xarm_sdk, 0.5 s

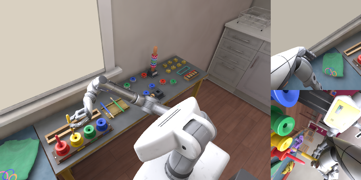R 568 84 201, 11 98 -16, -99 12 1, 10, tips 16 38 135, 26 63 136, 7 64 135, -11 45 64. L 548 423 338, 0 0 -100, -100 0 0, 104, tips 9 10 133, 25 -112 135, 7 -113 135, -11 -113 131. Base. Camera 21 223 895, 49 -53 -69, -71 -70 3
right.set_servo_cartesian([567.8, 83.8, 200.7, 176.1, 80.7, -100.5])
right.set_gripper_position(78)
right.move_thumb(16.4, 37.8, 134.8)
right.move_index(25.5, 63.3, 135.8)
right.move_middle(6.8, 63.8, 135.1)
right.move_ring(-10.6, 44.8, 63.9)
left.set_servo_cartesian([547.7, 422.7, 338.1, 179.9, -0.1, -90.0])
left.set_gripper_position(850)
left.move_thumb(8.8, 9.9, 133.1)
left.move_index(24.9, -112.5, 134.8)
left.move_middle(6.5, -112.6, 135.3)
left.move_ring(-11.4, -113.2, 131.3)
base.move(0.0, 0.0, 0.0)

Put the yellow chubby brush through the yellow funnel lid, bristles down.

right.set_servo_cartesian([566.5, 84.9, 189.5, 178.6, 81.1, -97.3])
right.set_gripper_position(0)
right.move_thumb(14.4, 44.8, 132.8)
right.move_index(24.8, 59.5, 134.7)
right.move_middle(6.6, 61.6, 135.0)
right.move_ring(-10.6, 44.8, 63.8)
left.set_servo_cartesian([547.9, 422.5, 338.1, 179.9, -0.1, -90.0])
base.move(0.0, 0.1, 0.0)
